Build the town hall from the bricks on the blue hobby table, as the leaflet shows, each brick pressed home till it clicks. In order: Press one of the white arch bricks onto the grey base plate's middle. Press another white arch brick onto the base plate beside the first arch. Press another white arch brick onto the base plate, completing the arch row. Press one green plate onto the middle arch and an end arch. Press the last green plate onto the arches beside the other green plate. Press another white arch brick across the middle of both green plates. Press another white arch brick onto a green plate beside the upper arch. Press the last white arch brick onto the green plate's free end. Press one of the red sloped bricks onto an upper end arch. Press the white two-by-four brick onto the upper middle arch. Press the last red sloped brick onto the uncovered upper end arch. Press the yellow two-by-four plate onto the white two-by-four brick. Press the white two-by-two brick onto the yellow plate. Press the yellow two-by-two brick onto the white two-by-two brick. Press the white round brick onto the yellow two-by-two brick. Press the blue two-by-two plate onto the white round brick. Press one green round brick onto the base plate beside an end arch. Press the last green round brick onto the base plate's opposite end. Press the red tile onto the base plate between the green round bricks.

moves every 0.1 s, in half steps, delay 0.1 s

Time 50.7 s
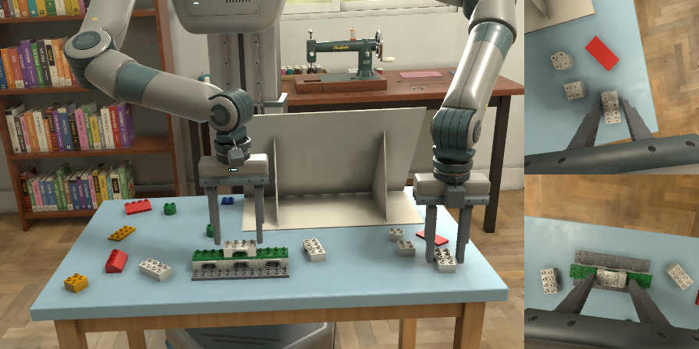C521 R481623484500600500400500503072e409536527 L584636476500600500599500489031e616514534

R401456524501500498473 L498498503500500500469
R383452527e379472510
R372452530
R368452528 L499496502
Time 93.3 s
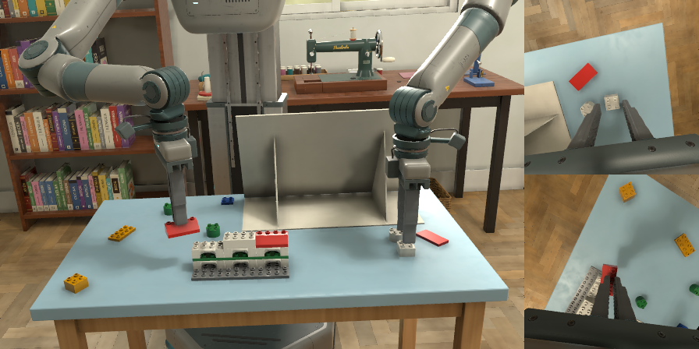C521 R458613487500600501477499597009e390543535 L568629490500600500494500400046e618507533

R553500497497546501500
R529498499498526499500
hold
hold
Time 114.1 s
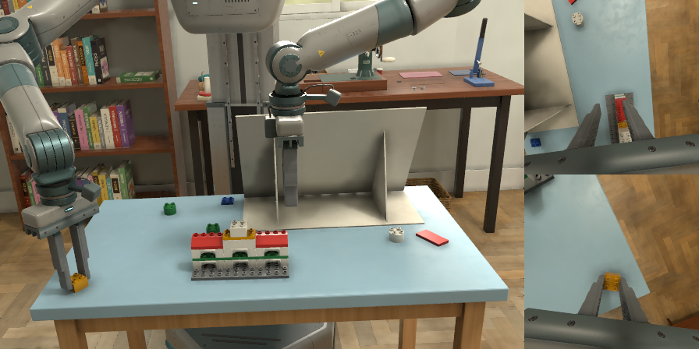C521 R403636471500600500442500418030e367528537 L515607490500600500501500400046e591508510

R514476504500498500500 L636552543500494500500
R534464506500492500500 L637550541500494500500
R557458511500486500500 L637550541500494500500
R583452518500482500500 L637550541500494500500e581492575
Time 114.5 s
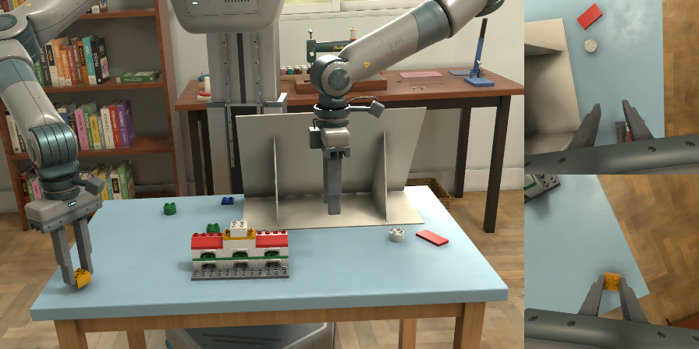C521 R407632471500600500445500416030e367526536 L536615496500600500504500400046e607509522

R603444519500478500500e528472470 L637550541500494500500
R614440520500474500500 L632550541500494500500
R620438522500474500500 L623548537500494500500
R620436522501474498500 L601544531
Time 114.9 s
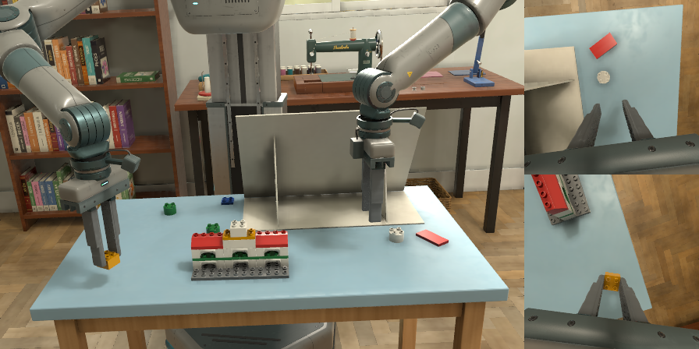C521 R424623474500600500456499410030e371522532 L557624502499600500507500400046e619507534

R620436522501474498500 L573536523
R620436519501472498500 L543524514499498497500
R620438519500472500500 L521512508
R624440519500472500500
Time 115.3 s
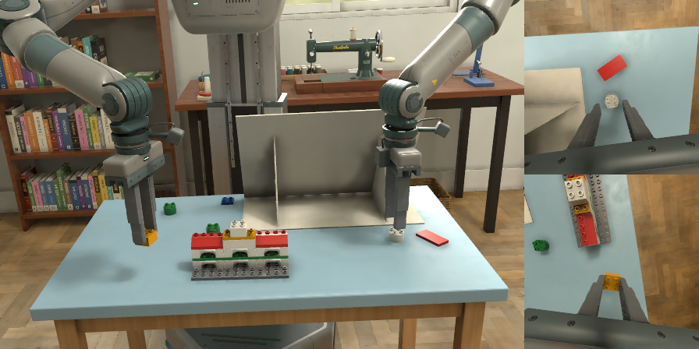C521 R443613477500600500470500405030e379518526 L567629505500600500509500400046e623507539

R624446519500474500500 L502500504500500500500
R629460523500474500500
R631474524500474500500
R627494526500474500500
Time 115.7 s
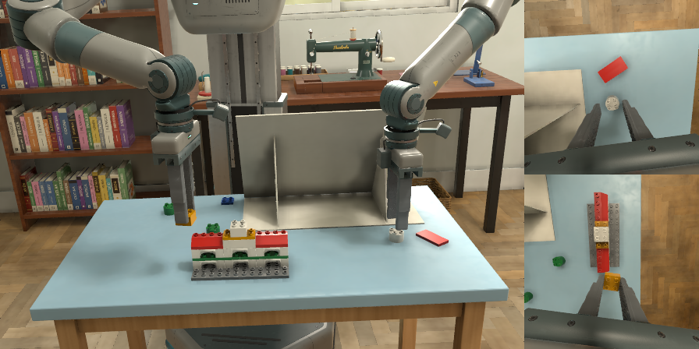C521 R464606479500600500484500401030e393515521 L567629505500600500509500400046e623507540

R618506525500476500500
R597514522499482497500
R574512517499486497500
R542508512
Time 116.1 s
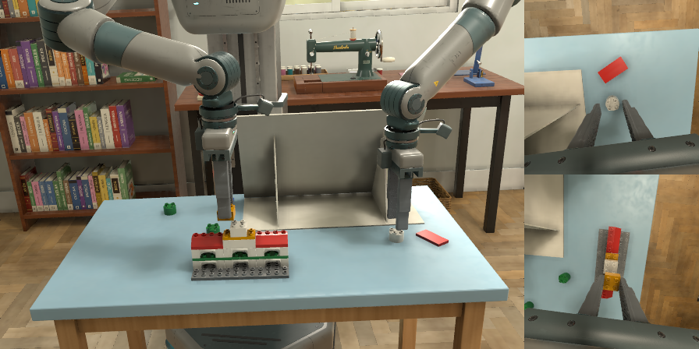C521 R480608482500600500495500400030e407517519 L567629505500600500509500400046e623507540

R521504508
hold
hold
hold
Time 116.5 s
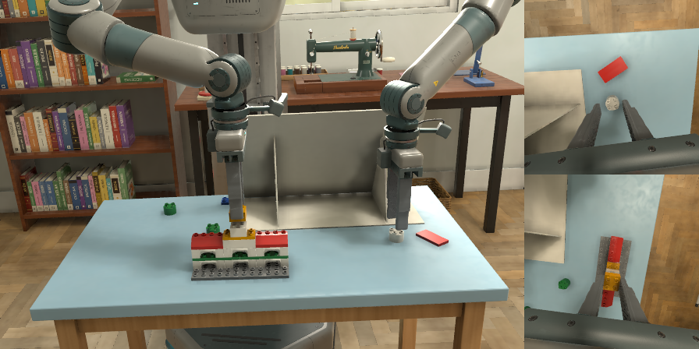C521 R483609483500600500497500400030e409518519 L567629505500600500509500400046e623507540

R499502502
R499506502
R499512502
R499514502
R499518502
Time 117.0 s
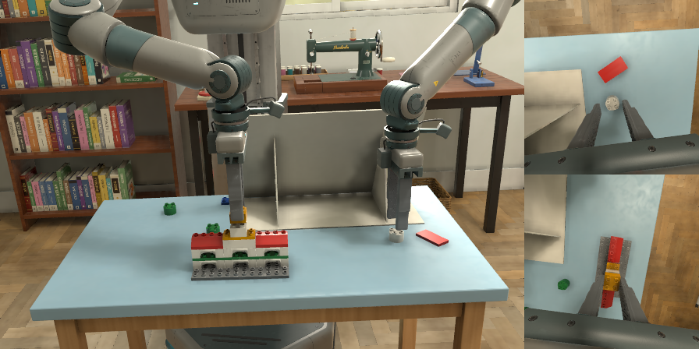C521 R483610483500600500497500400030e409519519 L567629505500600500509500400046e623507540

R499520502
R498522503
R498526503500502500500
hold
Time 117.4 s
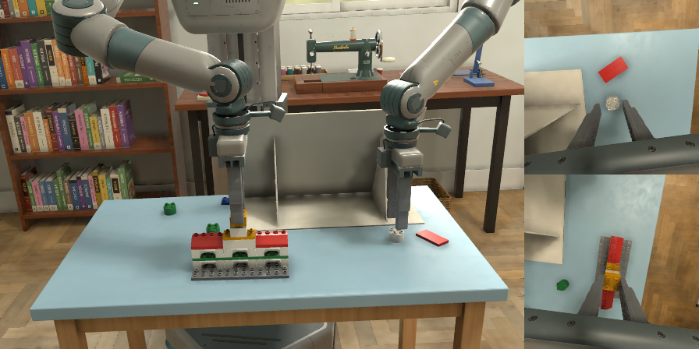C521 R483611483500600500497500400030e410519519 L567629505500600500509500400046e623507540

hold
R499512502500500500500
R498498503
R498496503
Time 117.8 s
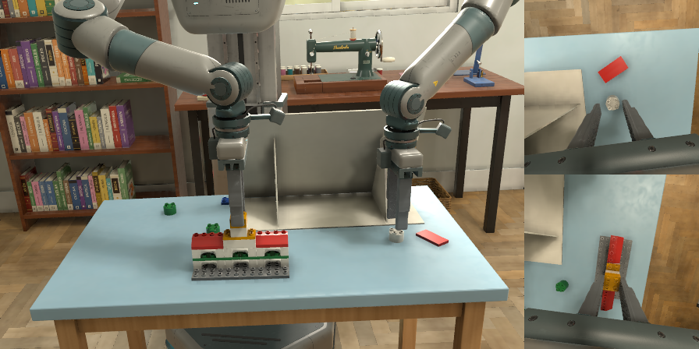C521 R483613483500600500496500400030e410520519 L567629505500600500509500400046e623507540

hold
hold
hold
hold
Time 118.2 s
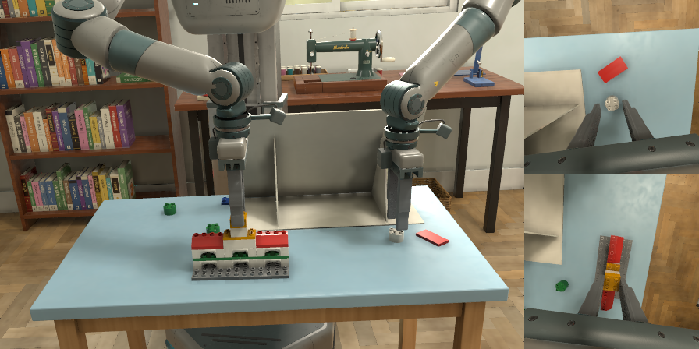C521 R483613483500600500496500400030e410520519 L567629505500600500509500400046e623507540

hold
R499494502
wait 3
R498496503500500500510 L499516502500498500500
L500532500500496500500
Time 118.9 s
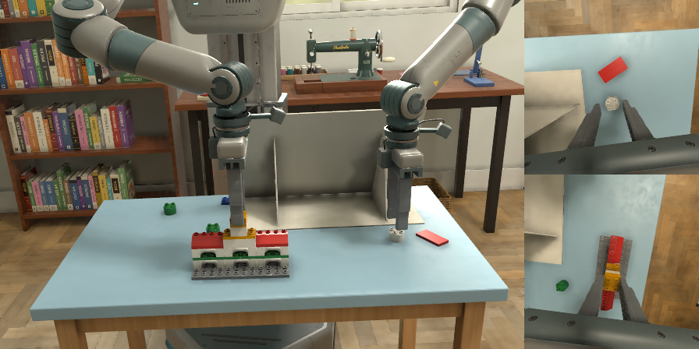C521 R483612483500600500496500400030e410520519 L567629505500600500509500400046e623507540

L500542500
R497494501 L498538499
R496474502 L499524502
R497450505
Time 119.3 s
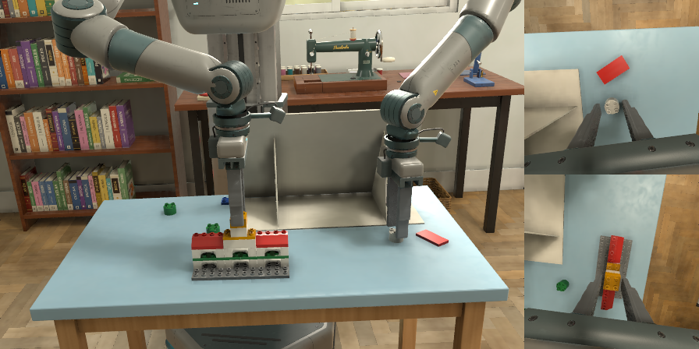C521 R483612483500600500496500400040e410519519 L567635504500600500510500401046e621511538

R493432519
R489428538500500500505 L499498502498500499460
R480436567 L499498502500500500460
R470450594 L497498501500500500468
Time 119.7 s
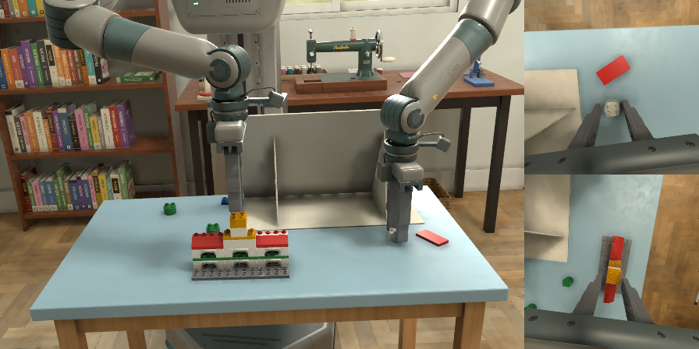C521 R482602486500600500496500400045e405513518 L567636505500600500511500401031e621511538

R463468618
R458484631
R455498639
R455508643 L498496503
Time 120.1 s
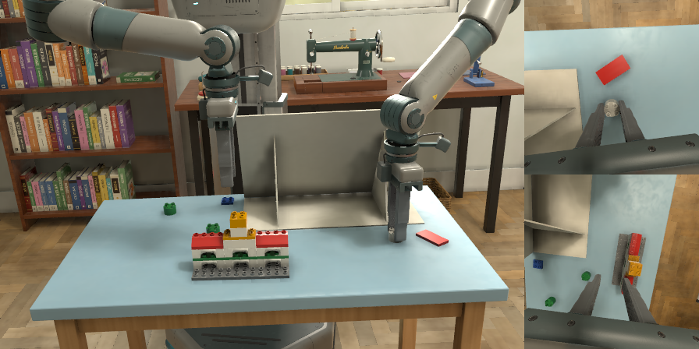C521 R477597503500600499496499400045e394513520 L567636504500600500511500401030e621511538

R457516643 L495486501
R460522642e461530521 L485474498
R472532642 L461462488500502500500
R484540642 L434456478
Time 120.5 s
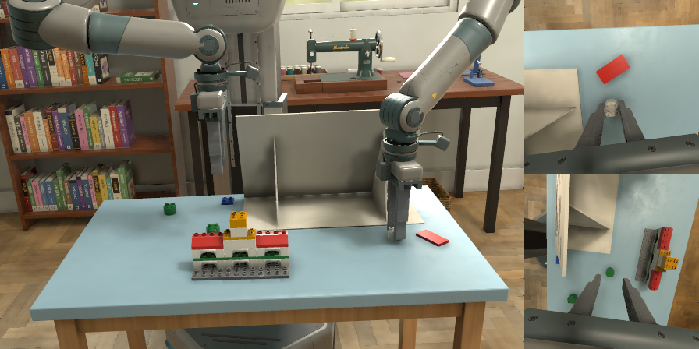C521 R471600525500600499496499400045e387517523 L566634504500600500511500401030e621510538

R495548640 L407450469500504500500e454500444
R501554637 L389446463501506498500e441502431
R507564631 L377440460500508500500e432498423
R508572625 L372438460500508500500
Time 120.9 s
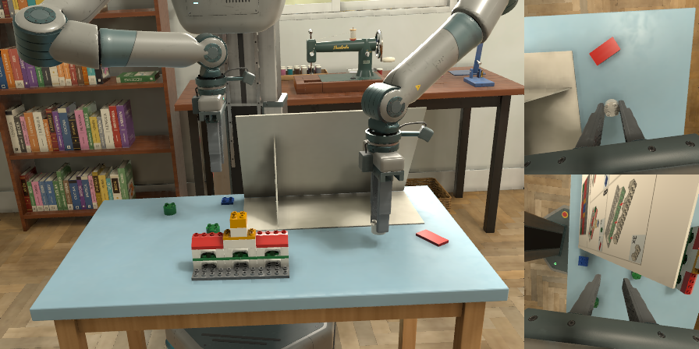C521 R470607547500600500496500400045e390529527 L552627499500600500508500400030e613510529

R509584608 L372434460500508500500
R506592590 L374432461500508500500
R505586561 L374428461
R503572537 L376428462500506500500
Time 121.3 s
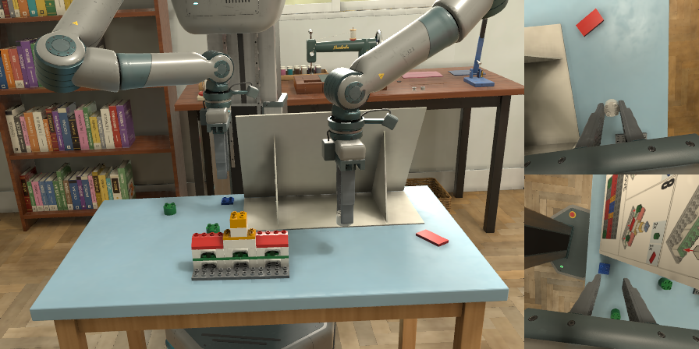C521 R471621563499600500496500400045e394543534 L532617492500600500504500400030e601509517

R500546519 L374428461500506500500e404482430
R499524509 L374432465500508500500e401480432
L369438469498508499500e394482435
L365450476498508499500e387490440
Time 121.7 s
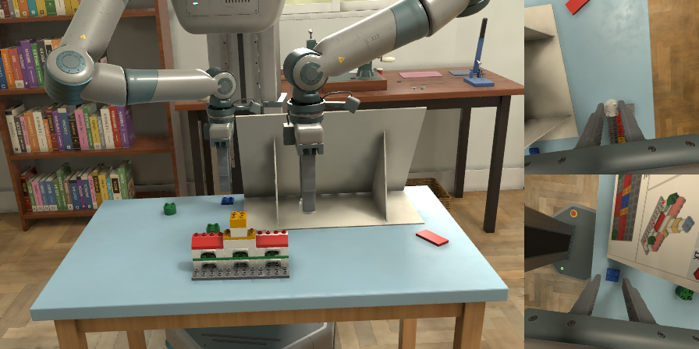C521 R472628566499600500496500400045e394546536 L513606486500600501500501400030e586506507

L363472482e384502448
L368492490499506502500e383512457
L390508496
L416514503
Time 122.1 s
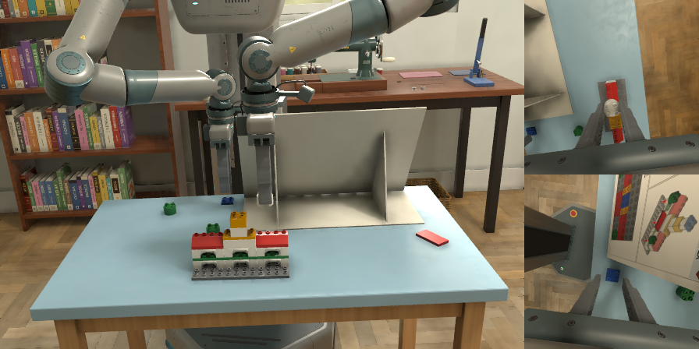C521 R472629566500600500496500400045e394546536 L492602483500600500497500400030e569507499

L449512504
hold
L491502504500500500500
hold
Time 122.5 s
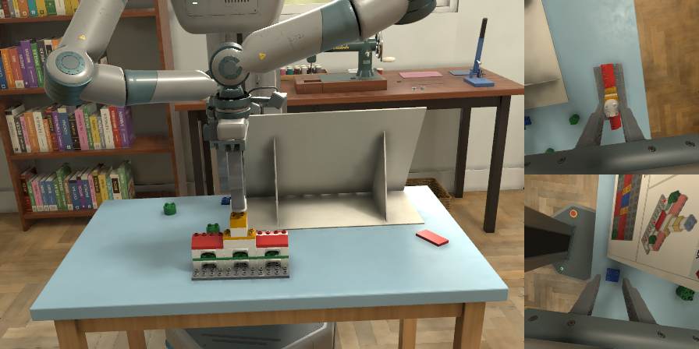C521 R472629566500600500496500400045e394546536 L484604483500600500496500400030e563509498

hold
L499498502
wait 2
R499500502
R502502501
hold
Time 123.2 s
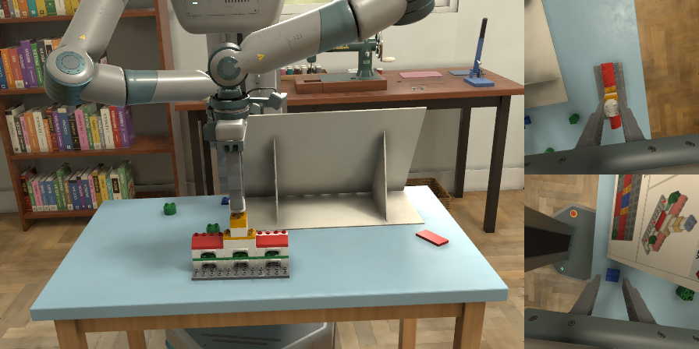C521 R472629566500600500496500400045e394546537 L483604483500600500496500400030e563509498

hold
hold
R499498502
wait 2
L501502503
L501508503
L501512503
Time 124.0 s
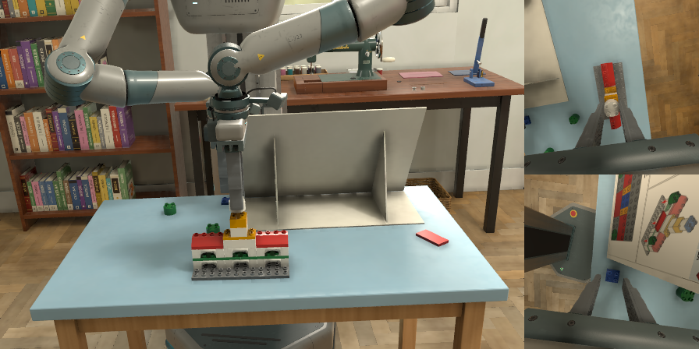C521 R472629566500600500496500400045e395547537 L483604483500600500496500400030e563509498

L499514502
L499518502
L499520502
L499520502
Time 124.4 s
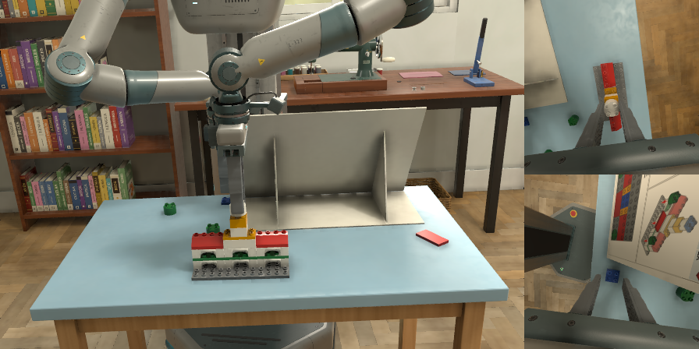C521 R472629566500600500496500400045e395546537 L484607483500600500496500400030e562511498

L499524502
L499520502
L499518502
L499510502
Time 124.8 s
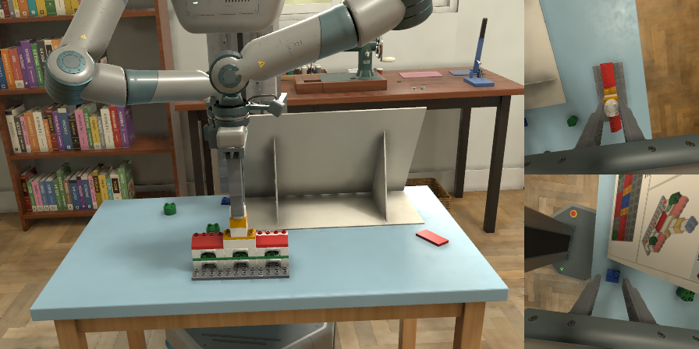C521 R472629566500600500496500400045e395546537 L484607483500600500496500400030e562512498

L499502502
L499500502
hold
hold
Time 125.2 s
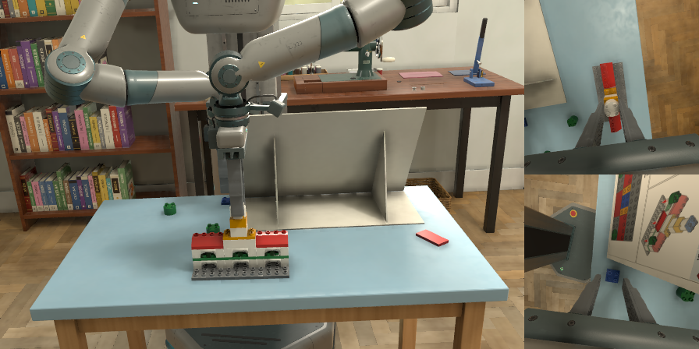C521 R472629566500600500496500400045e394546537 L484607483500600500496500400030e562511498

hold
R502520501500502500500 L501500503500500500510
R503542499
R501554498500504500500e501518514 L499498502
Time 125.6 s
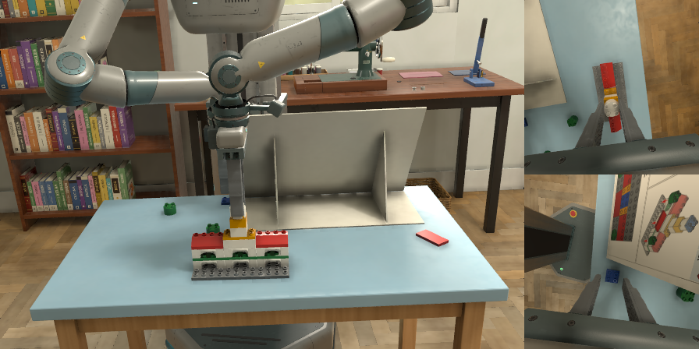C521 R472631566500600500496500400045e395548537 L484608483500600500496500400040e562512498

R500550500 L499494502
R500532500498502499500 L499478502
L502464504
R499506502 L517460506
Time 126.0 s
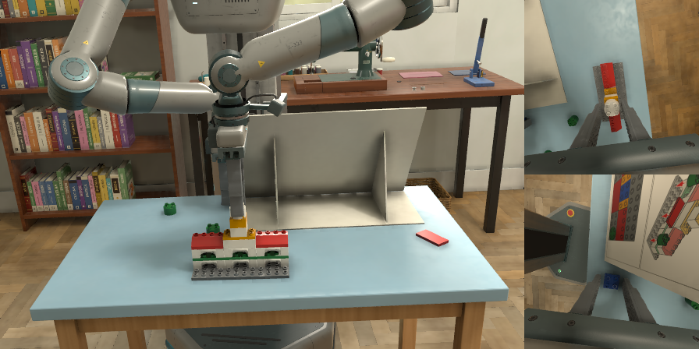C521 R472638565500600500494500400045e395550539 L484605483500600500496500400040e563510498

R498502503500500500460 L539464512
R499500502500500500460 L570468519e566474515
R501500503500500500468 L598472524500500500506e592472526
L619480524e609470536
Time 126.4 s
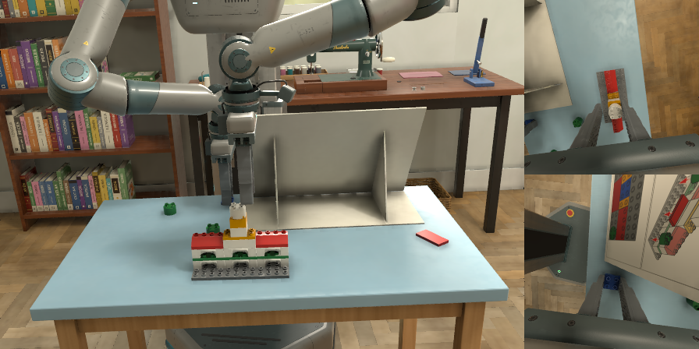C521 R472638566500600500494500400031e395550539 L492600485500600500496500400041e572506500

L628492520
L632514515
R499496502 L630534509
R497484498 L625552513
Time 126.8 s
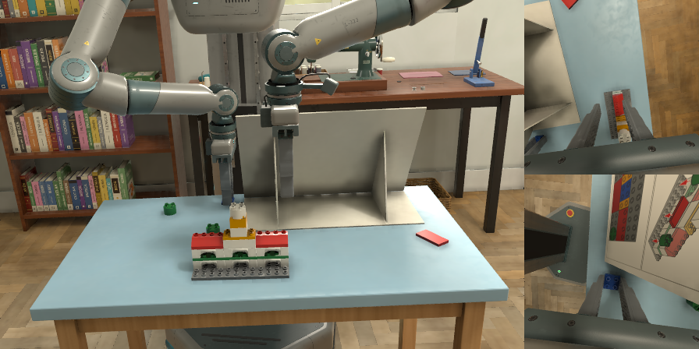C521 R472638566500600500494500400031e395550539 L513601487500600500496500400046e590504508

R494470491 L622558518
R489450477 L615558530
R483434459 L607552540
R478414440 L585540540
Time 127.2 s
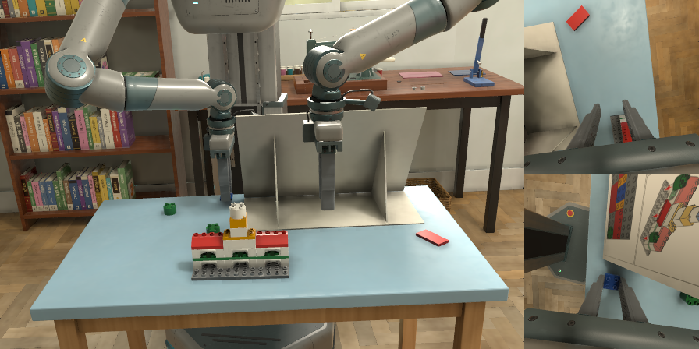C521 R471632563500600500494500400031e393546537 L532610491500600500496500400046e603506518

R474404428e463412454 L565530535e543500538
R474396416 L538516523
R475396410 L518508513
R481398404500498500500
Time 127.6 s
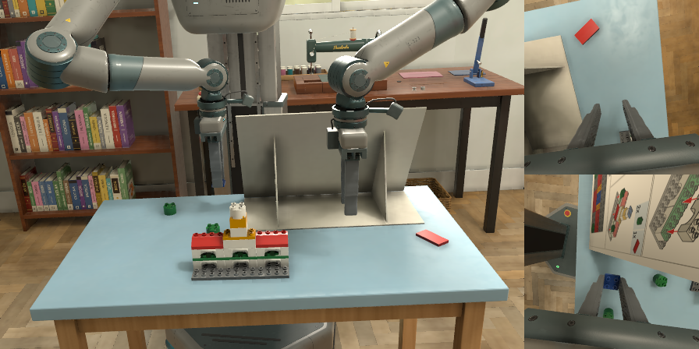C521 R467616550500600500495500400031e387532530 L540614495500600500496500400046e609506523

R487402398
R496410392 L501498503
R505422384
R516438378
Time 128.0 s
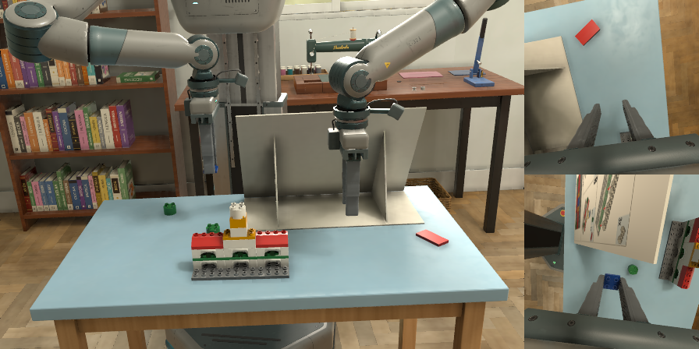C521 R466602533500600500495500400031e384518525 L540615495500600500496500400046e609506523

R526452373e528442473
R537470370498498499500
R544484370
R549498370
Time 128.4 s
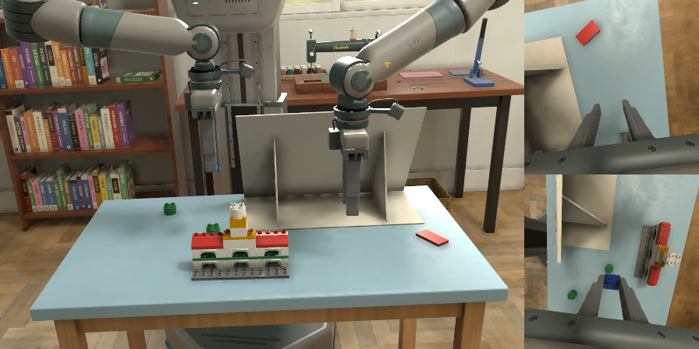C521 R471597513500600501496501400031e389511521 L540615495500600500496500400046e609506523

R552508372
R550516376
R549520385
R541520406
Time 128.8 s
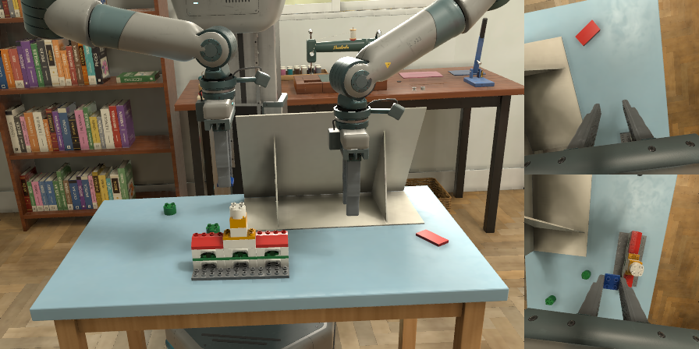C521 R479599493500600501496501400031e401511518 L540615495500600500496500400046e609506523

R531518430
R518514459
hold
hold
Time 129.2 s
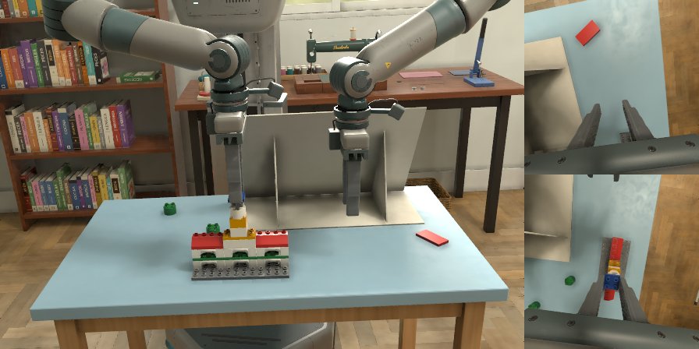C521 R483601484500600500496500400031e408512517 L540615495500600500496500400046e609506523

hold
hold
R499502502
R499506502
R497510501
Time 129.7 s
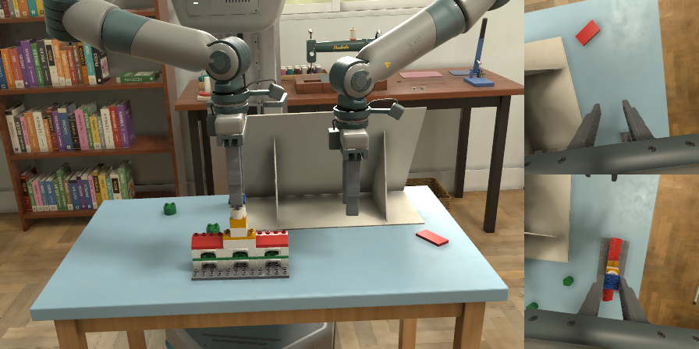C521 R484602483500600500496500400031e408512517 L540615495500600500496500400046e609506523

R497514501
R499518502
R499520502
R499520502
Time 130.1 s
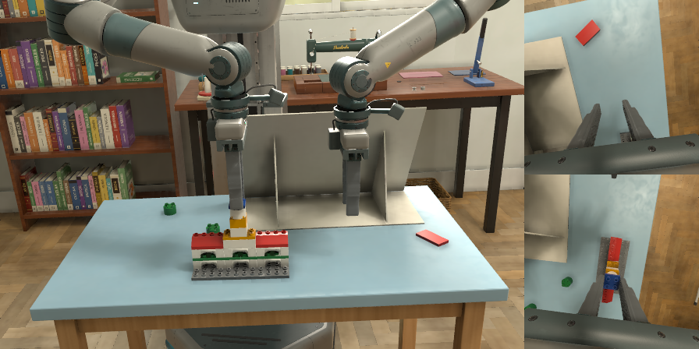C521 R483604483500600500496500400031e409513518 L540614495500600500496500400046e609506523

R499526502
hold
hold
R498510503
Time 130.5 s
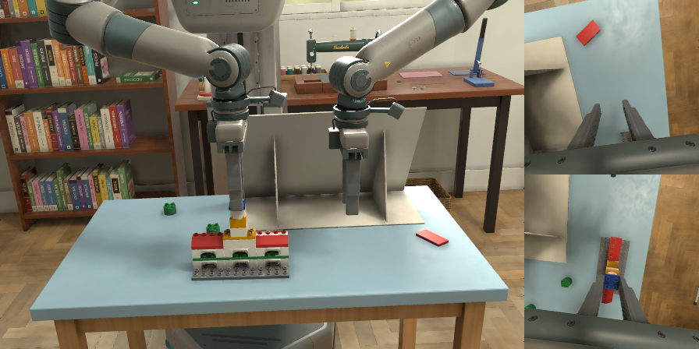C521 R483604483500600500496500400031e409514518 L540614495500600500496500400046e609506523

R498502503
R498500503
hold
hold
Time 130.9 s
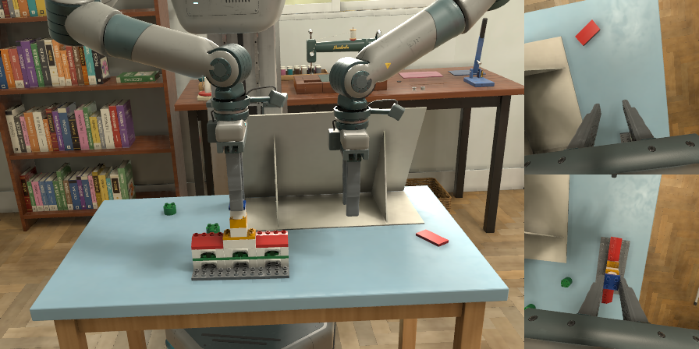C521 R483604483500600500496500400031e409514518 L540615495500600500496500400046e609506523

hold
hold
hold
R499500502500500500510
hold
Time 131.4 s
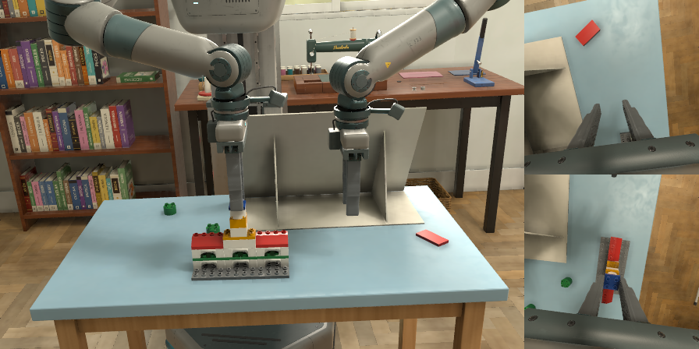C521 R483605483500600500496500400041e409514518 L540615495500600500496500400046e609506523

hold
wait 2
R498496503
R498488503
R497474505
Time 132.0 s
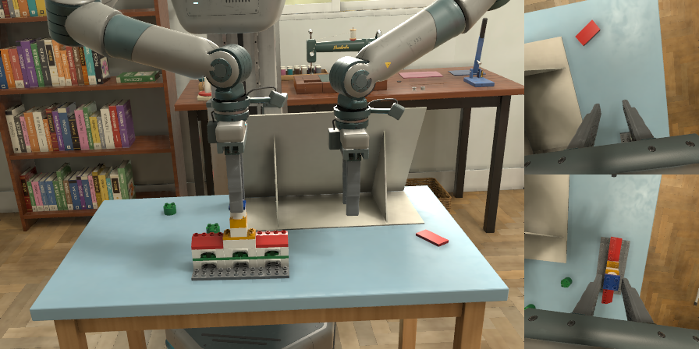C521 R483604483500600500496500400041e409514518 L540615495500600500496500400046e609506523

R492464516
R482464538
R468470567500500500505 L493490503
R452480597 L484476504
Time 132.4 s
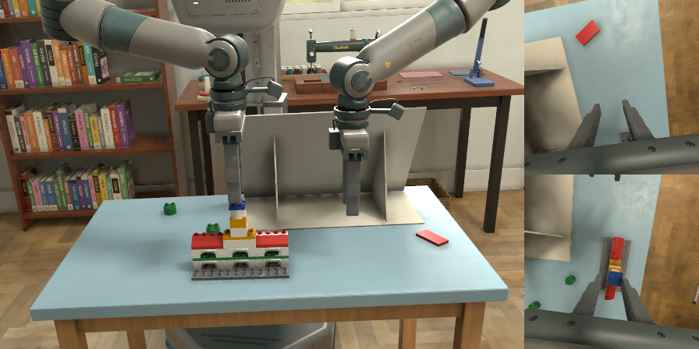C521 R482599487500600500496500400046e404511517 L540614495500600500496500400046e609506523

R440488618 L462466505
R429496628 L436466508500498500500
R420504627 L407476511
R413514623 L387490513
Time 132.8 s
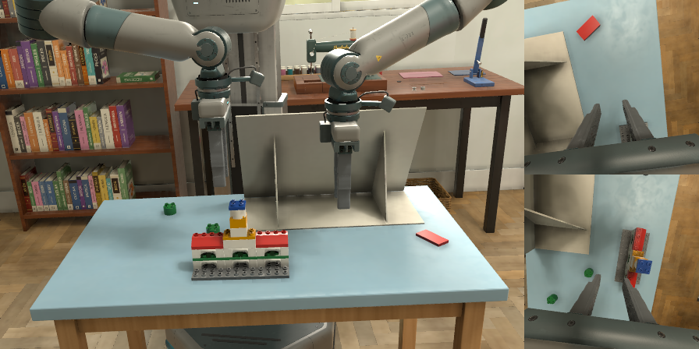C521 R472598506500600499496499400046e390511520 L532610496500600500497500400046e605506520

R407522619 L371502515500498500500e401532435
R404528615 L365508518e390536435
R401534613 L364512520500496500500e385536439
R402536611 L363514522e382536444
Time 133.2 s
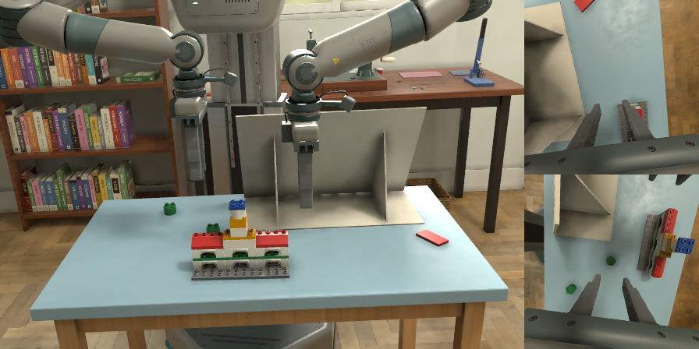C521 R457602523500600499496499400046e375514527 L512611498500600500498500400046e590511510

R403538612 L363512524
R405540613e412526563 L363510529499498502500
R407540610 L366508535497496501500
R411540607 L370510545
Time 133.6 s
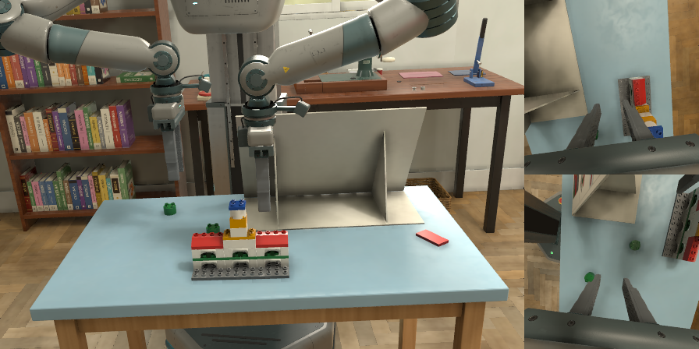C521 R442609541500600499496499400046e361519537 L491613502500600500500500400046e571517503

R423534596 L379518557
R439528580 L390530569500498500500
R458520557 L408546578
L429562578500498500500
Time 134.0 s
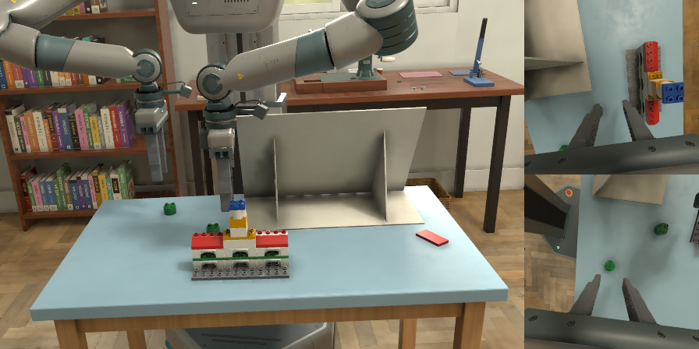C521 R431614554500600500496500400046e350523547 L473617511501600500501500400046e553525501

L450566566
R499500506 L469562547499498502500e461548518
L485548528e477532514
hold
